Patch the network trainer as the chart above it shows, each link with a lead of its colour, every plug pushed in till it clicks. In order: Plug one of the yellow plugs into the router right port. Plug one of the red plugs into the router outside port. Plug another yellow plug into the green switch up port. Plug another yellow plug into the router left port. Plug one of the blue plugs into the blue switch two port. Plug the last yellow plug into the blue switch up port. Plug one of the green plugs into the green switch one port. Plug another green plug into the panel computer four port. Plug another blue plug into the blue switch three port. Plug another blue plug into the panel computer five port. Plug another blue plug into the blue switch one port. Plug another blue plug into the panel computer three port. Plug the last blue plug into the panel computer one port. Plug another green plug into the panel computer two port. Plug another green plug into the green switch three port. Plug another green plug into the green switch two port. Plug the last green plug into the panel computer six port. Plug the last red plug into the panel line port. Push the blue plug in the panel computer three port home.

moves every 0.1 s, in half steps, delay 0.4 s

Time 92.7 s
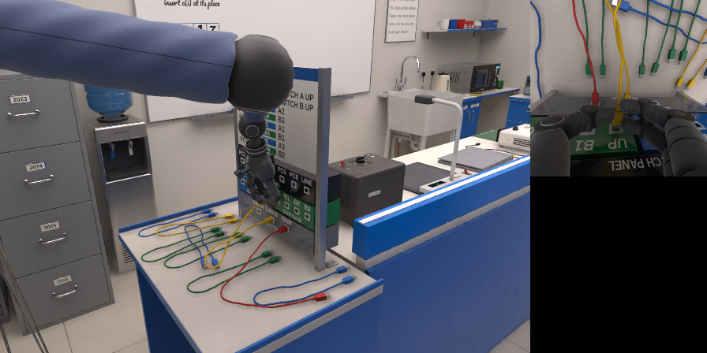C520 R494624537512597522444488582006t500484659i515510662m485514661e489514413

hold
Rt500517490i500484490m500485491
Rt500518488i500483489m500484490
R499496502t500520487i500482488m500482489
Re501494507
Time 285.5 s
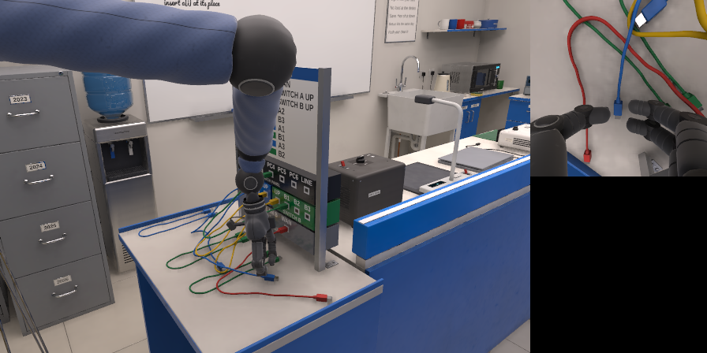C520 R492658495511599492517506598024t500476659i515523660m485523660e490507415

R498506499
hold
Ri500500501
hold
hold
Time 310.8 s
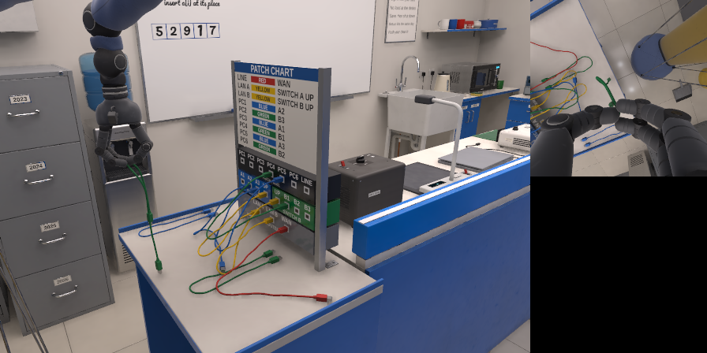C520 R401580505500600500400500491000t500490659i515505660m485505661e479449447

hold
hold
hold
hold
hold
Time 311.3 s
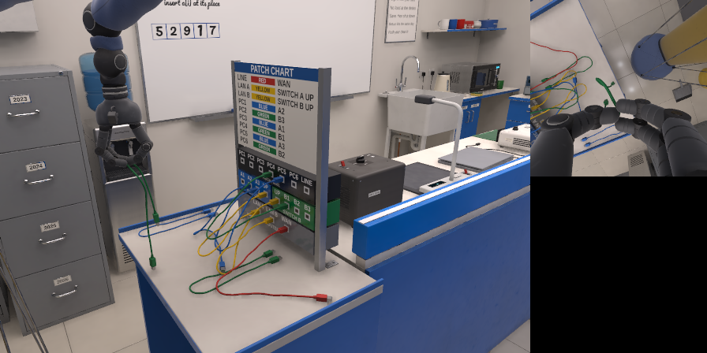C520 R401580505500600500400500491000t500490659i515505660m485505661e479449447

hold
hold
hold
hold
hold
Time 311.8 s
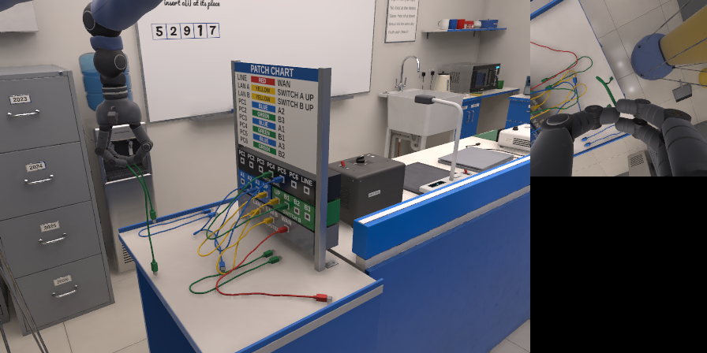C520 R401580505500600500400500491000t500490659i515505660m485505661e479449447

hold
hold
hold
hold
hold
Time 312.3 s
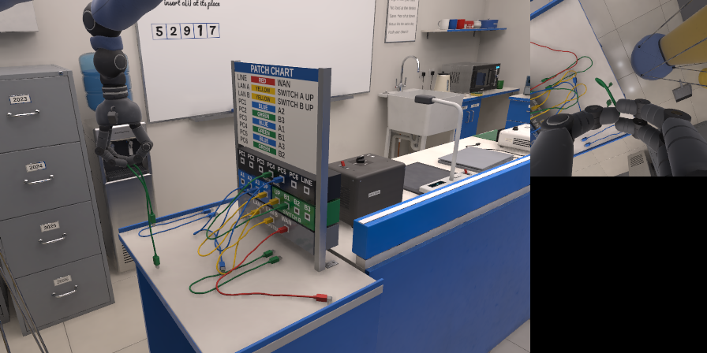C520 R401580505500600500400500491000t500490659i515505660m485505661e479449447

hold
hold
hold
hold
hold
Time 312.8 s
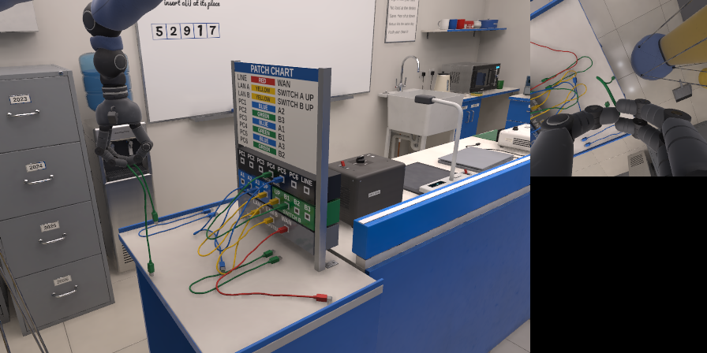C520 R401580505500600500400500491000t500490659i515505660m485505661e479449447

hold
hold
hold
hold
hold
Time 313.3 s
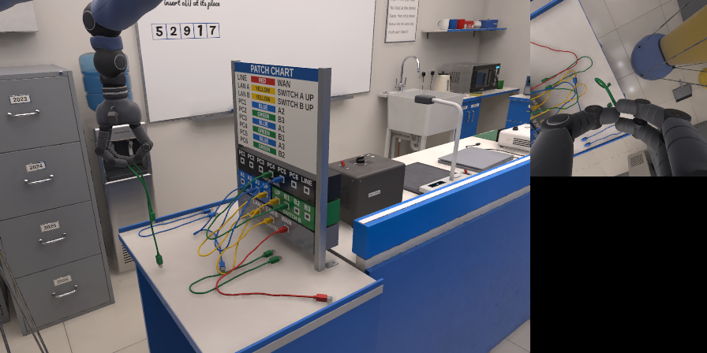C520 R401580505500600500400500491000t500490659i515505660m485505661e479449447

hold
hold
hold
hold
hold
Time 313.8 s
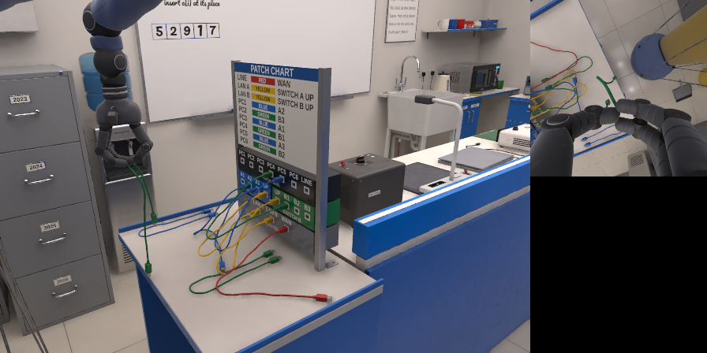C520 R401580505500600500400500491000t500490659i515505660m485505661e479449447

hold
hold
hold
hold
hold
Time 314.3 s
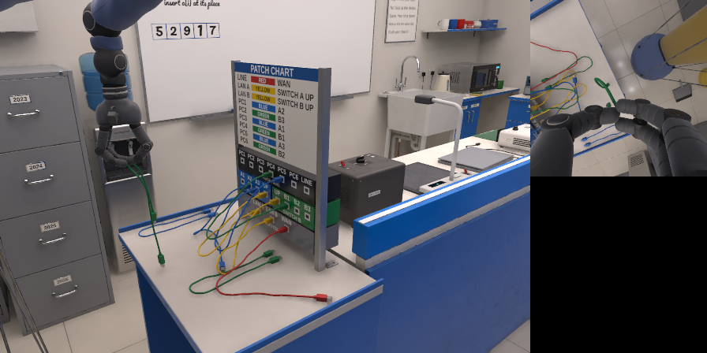C520 R401580505500600500400500491000t500490659i515505660m485505661e479449447

hold
hold
hold
hold
hold
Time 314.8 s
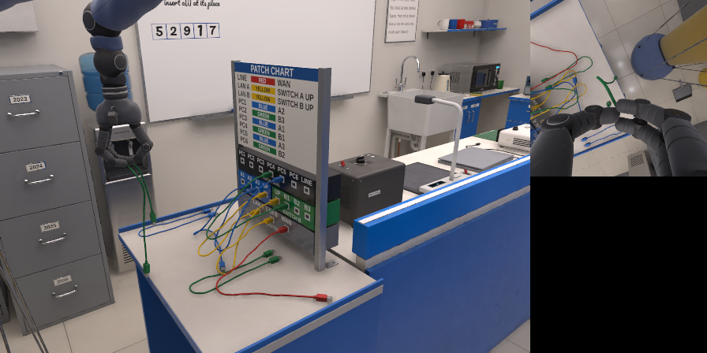C520 R401580505500600500400500491000t500490659i515505660m485505661e479449447

hold
hold
hold
hold
hold
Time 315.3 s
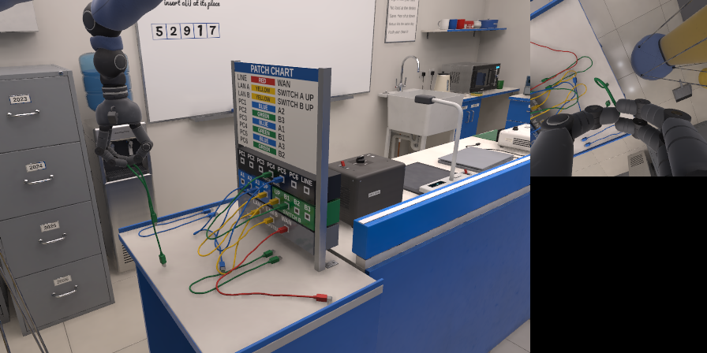C520 R401580505500600500400500491000t500490659i515505660m485505661e479449447

hold
hold
hold
hold
hold
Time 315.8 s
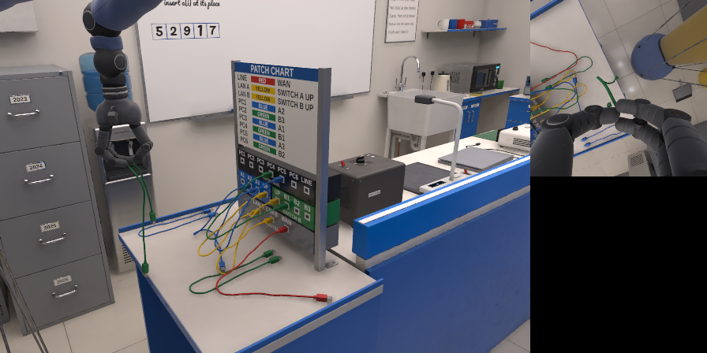C520 R401580505500600500400500491000t500490659i515505660m485505661e479449447

hold
hold
hold
hold
hold
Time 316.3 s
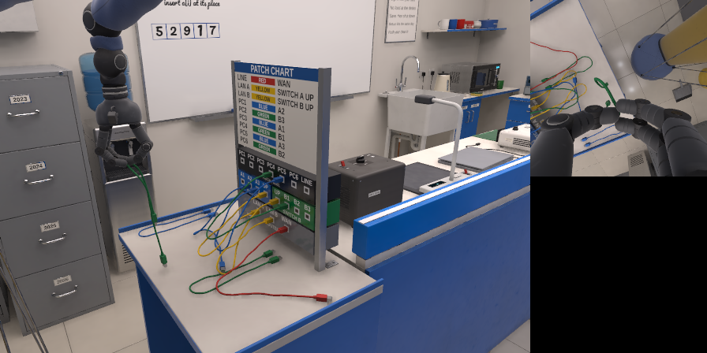C520 R401580505500600500400500491000t500490659i515505660m485505661e479449447

hold
hold
hold
hold
hold
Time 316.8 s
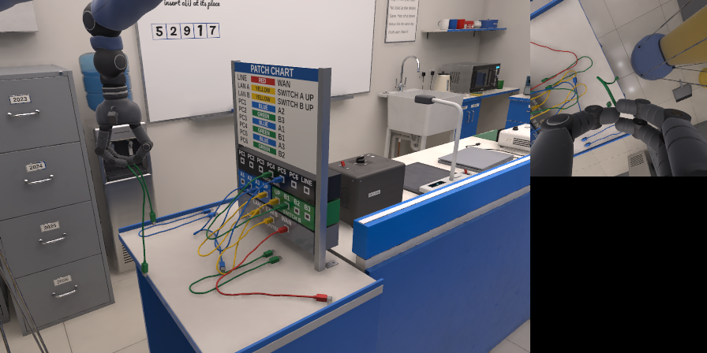C520 R401580505500600500400500491000t500490659i515505660m485505661e479449447

hold
hold
hold
hold
hold
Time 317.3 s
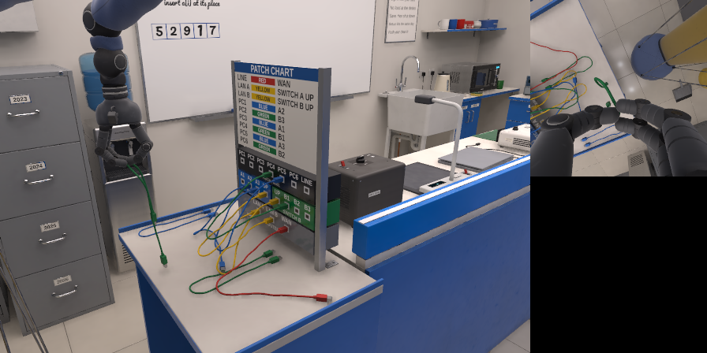C520 R401580505500600500400500491000t500490659i515505660m485505661e479449447

hold
hold
hold
hold
hold
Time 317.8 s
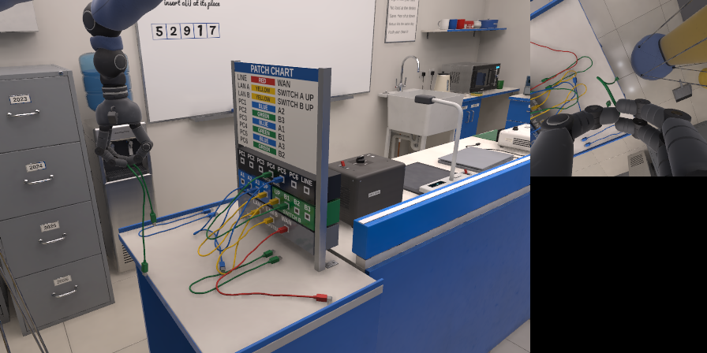C520 R401580505500600500400500491000t500490659i515505660m485505661e479449447

hold
hold
hold
hold
hold
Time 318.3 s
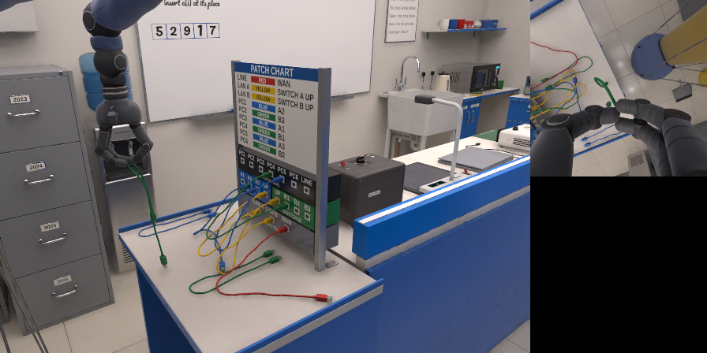C520 R401580505500600500400500491000t500490659i515505660m485505661e479449447

hold
hold
hold
hold
hold
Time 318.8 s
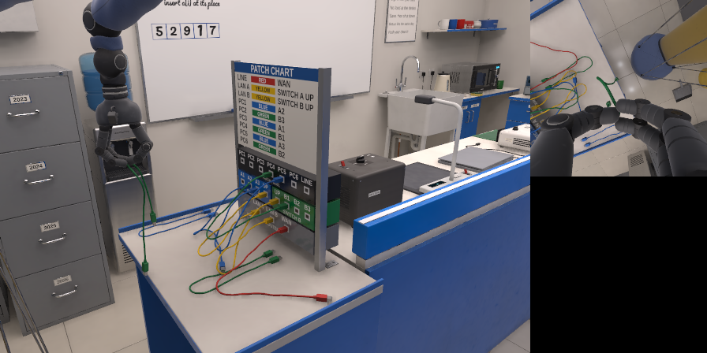C520 R401580505500600500400500491000t500490659i515505660m485505661e479449447

hold
hold
hold
hold
hold
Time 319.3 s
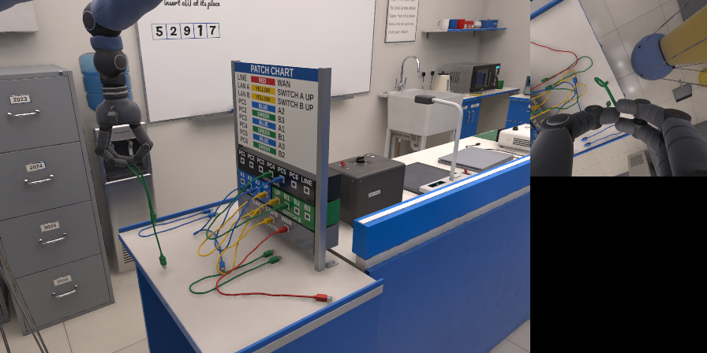C520 R401580505500600500400500491000t500490659i515505660m485505661e479449447

hold
hold
hold
hold
hold
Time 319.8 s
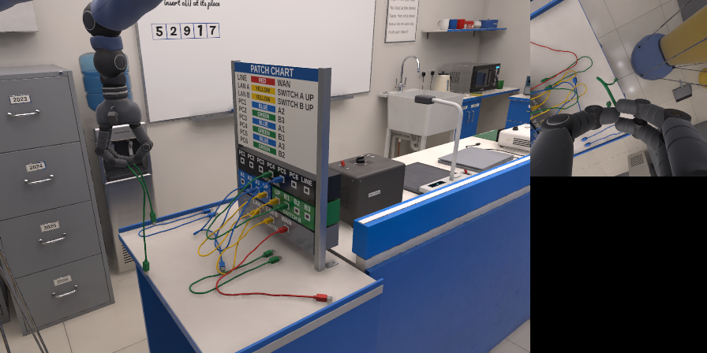C520 R401580505500600500400500491000t500490659i515505660m485505661e479449447

hold
hold
hold
hold
hold
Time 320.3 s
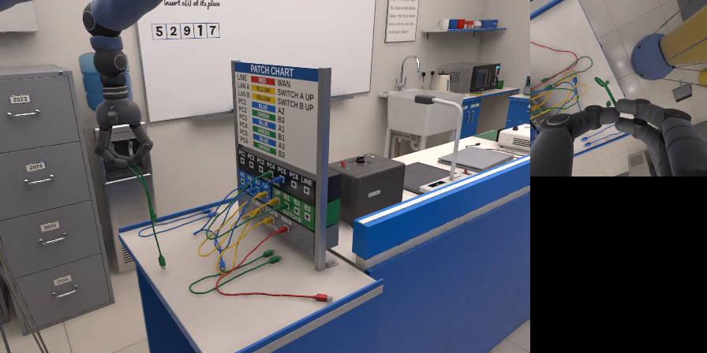C520 R401580505500600500400500491000t500490659i515505660m485505661e479449447

hold
hold
hold
hold
hold
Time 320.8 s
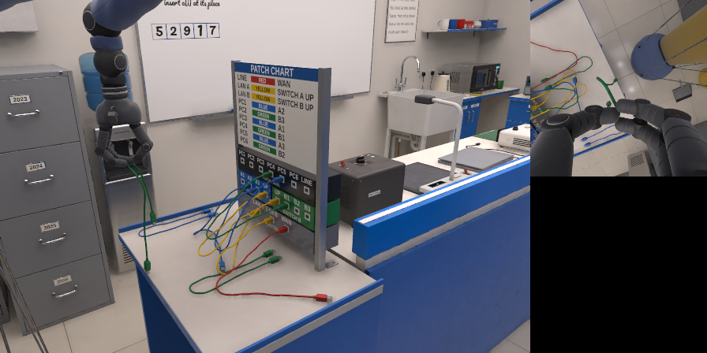C520 R401580505500600500400500491000t500490659i515505660m485505661e479449447

hold
hold
hold
hold
hold
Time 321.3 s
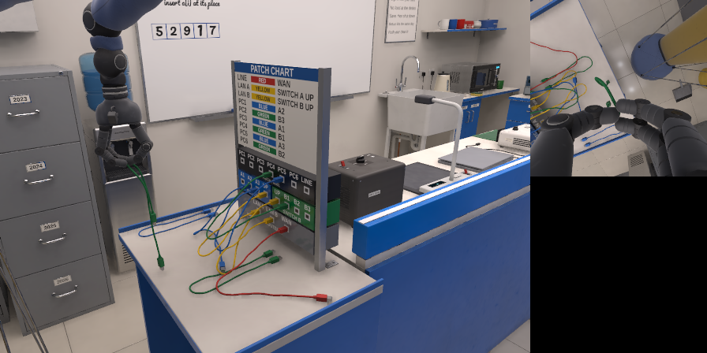C520 R401580505500600500400500491000t500490659i515505660m485505661e479449447

hold
hold
hold
hold
hold
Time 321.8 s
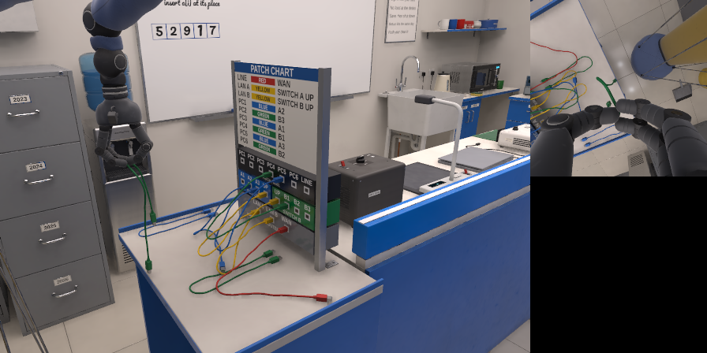C520 R401580505500600500400500491000t500490659i515505660m485505661e479449447

hold
hold
hold
hold
hold
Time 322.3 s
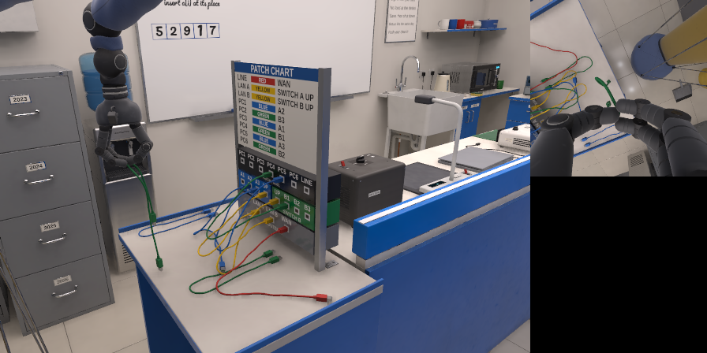C520 R401580505500600500400500491000t500490659i515505660m485505661e479449447

hold
hold
hold
hold
hold
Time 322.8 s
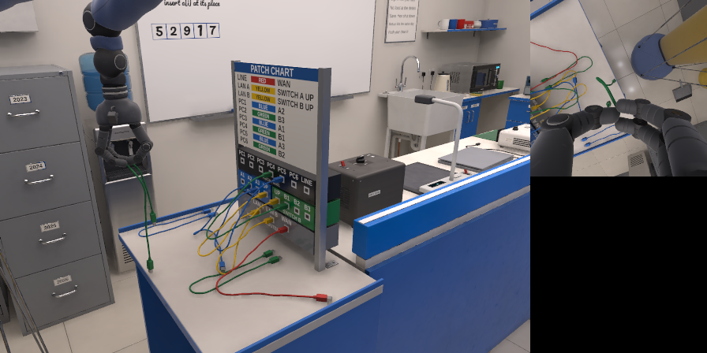C520 R401580505500600500400500491000t500490659i515505660m485505661e479449447

hold
hold
hold
hold
hold
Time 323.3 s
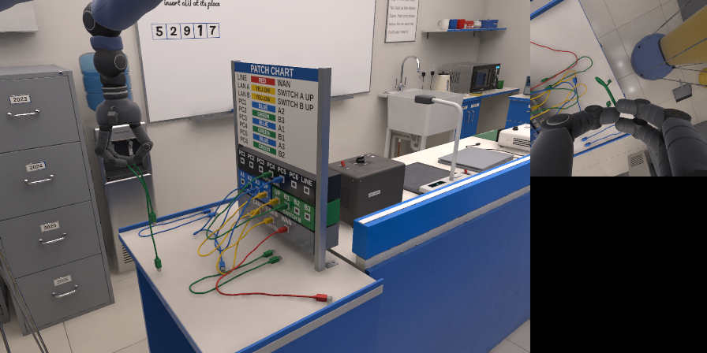C520 R401580505500600500400500491000t500490659i515505660m485505661e479449447

hold
hold
hold
hold
hold
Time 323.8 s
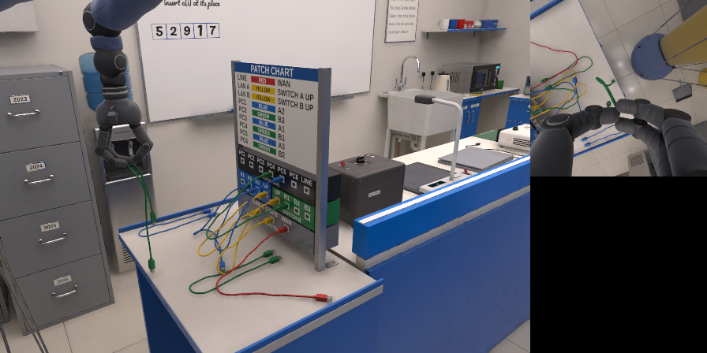C520 R401580505500600500400500491000t500490659i515505660m485505661e479449447

hold
hold
hold
hold
hold
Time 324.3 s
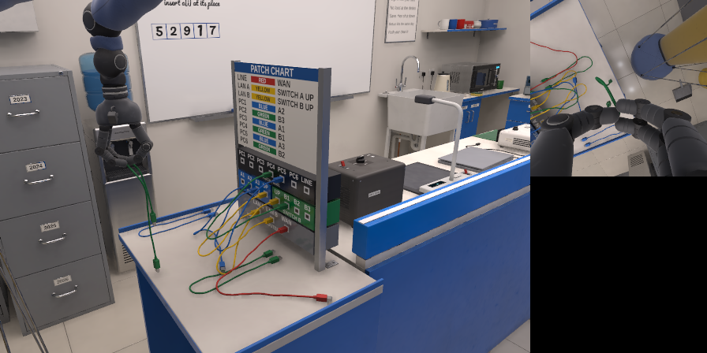C520 R401580505500600500400500491000t500490659i515505660m485505661e479449447

hold
R503506499
R512514495
R523526489
R534536485
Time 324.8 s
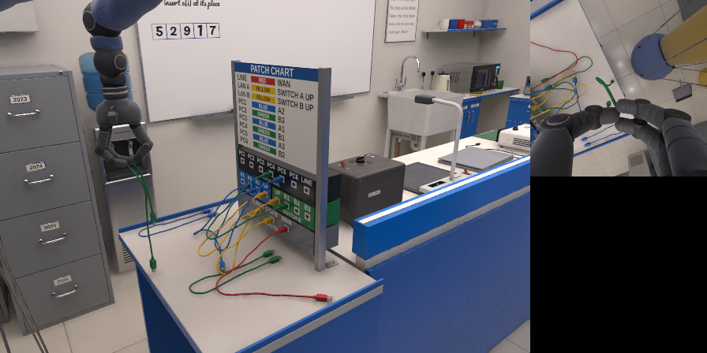C520 R401580505500600500400500491000t500490659i515505660m485505661e479449447

R541548480e521540457
R544556475500498500500e521544452
R544558470500494500500
R543558467501492498500
R542556465501492498500
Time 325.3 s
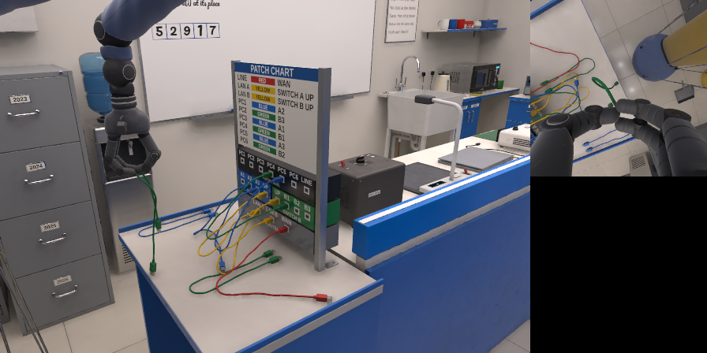C520 R408587503500600500400500491000t500490659i515505660m485505661e482454442

R541558462501492498500
R541556462501490498500e515542438
R542556460500490500500e512536439
R540556459500490500500e510536438
R541556458500488500500e509542431
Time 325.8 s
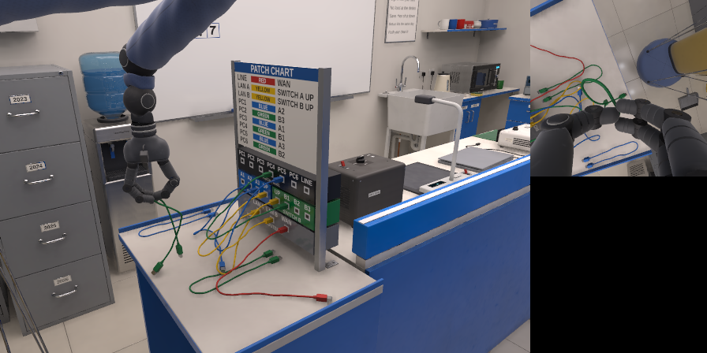C520 R420603494500600500401500485000t500490659i515505660m485505661e488467429

R538556458501488498500
R539552457501488498500e506556423
R537554456500488500500
R538556454500490500500
R537554456501490498500e496552422
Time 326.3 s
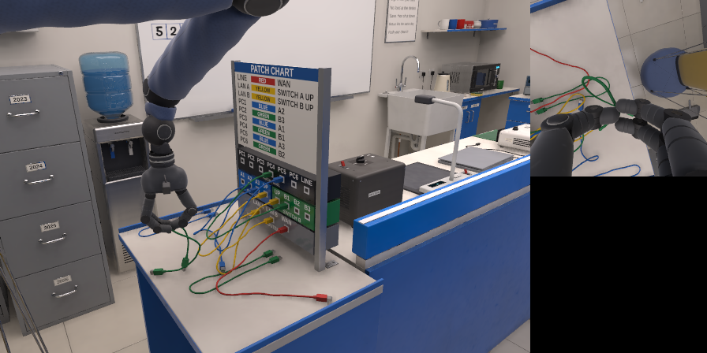C520 R432619483499600500403499475000t500490659i515505660m485505661e491477414

R537554456501490498500e492552425
R536554453501490498500e488562416
R536554453501490498500e486556420
R536552453500492500500e487538431
R535554455500494500500
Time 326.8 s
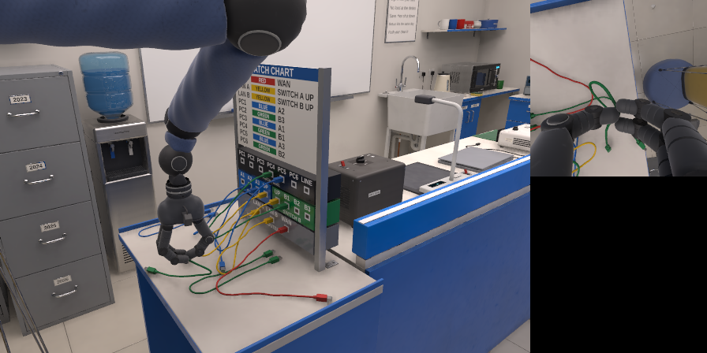C520 R443635471499600500406499465000t500490659i515505660m485505661e492490395

R535556455501496498500
R533556456e482540442
R526550464e480548446
R518540473e484536463
R509528486e492520485
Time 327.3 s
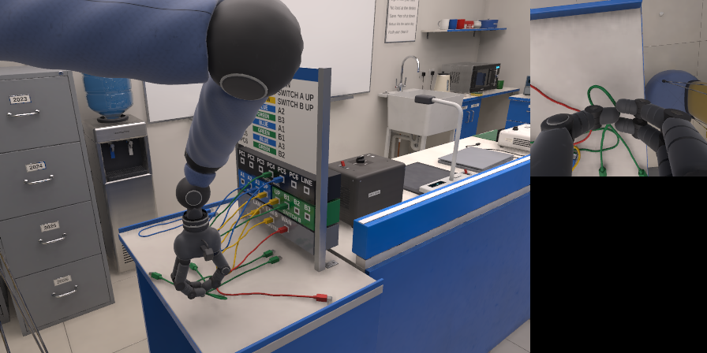C520 R453650459499600500409499458000t500490659i515505660m485505661e489502378

R503518495e495514493
R500510500
hold
hold
hold
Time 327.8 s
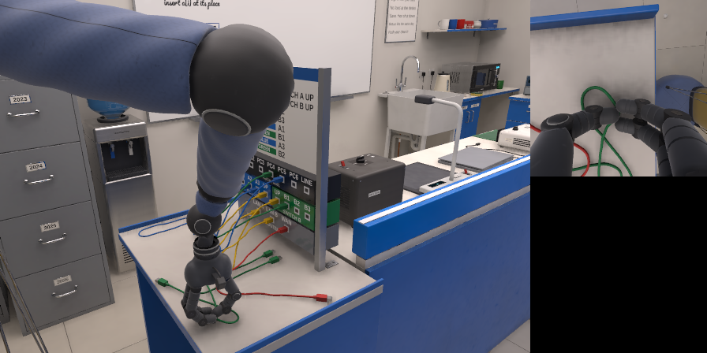C520 R459662451500600500410500457000t500490659i515505660m485505661e486510368

hold
hold
R497496501
hold
R497496501
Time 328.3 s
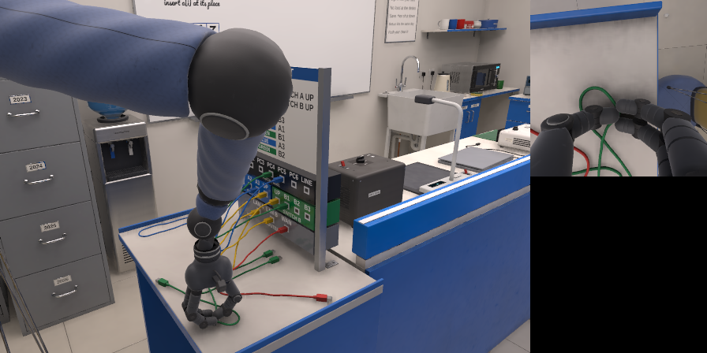C520 R459663451500600500409500458000t500490659i515505660m485505661e485511367

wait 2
Rt500510493i500493495m500492495
Rt500500496i500504498m500503497
Rt500488499i500516500m500516499
Rt500483500i500520500m500520500
Ri500516501m500517501
Rm500508501
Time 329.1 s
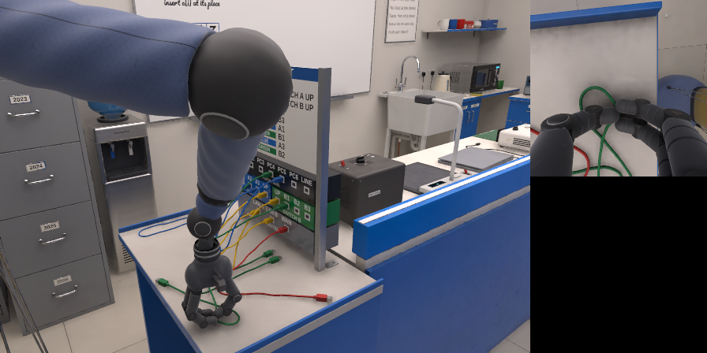C520 R459663451500600500409500458000t500489659i515505660m485505661e485511367

Rt500498500
hold
hold
hold
hold
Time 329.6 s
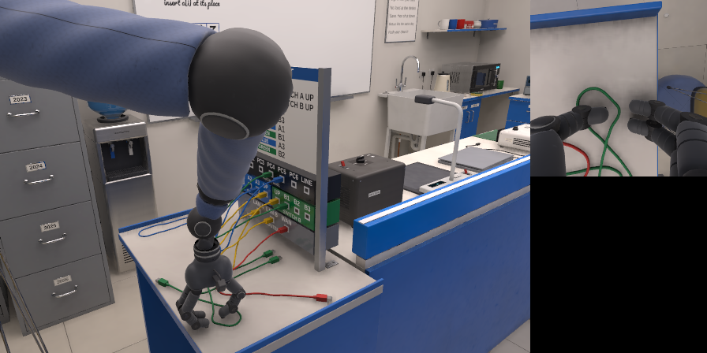C520 R459663451500600500409500458029t500473658i515525660m485525660e485511367

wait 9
R497496501
R497492501
R497486501
R498476499
R497470501
R499464502
R499468502
R497478501
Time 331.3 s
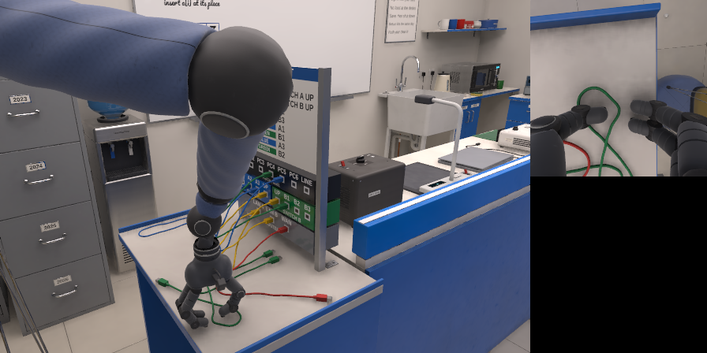C520 R459662451500600500409500458030t500473658i515526660m485526660e485511367

R497488501
R497492501
hold
hold
hold
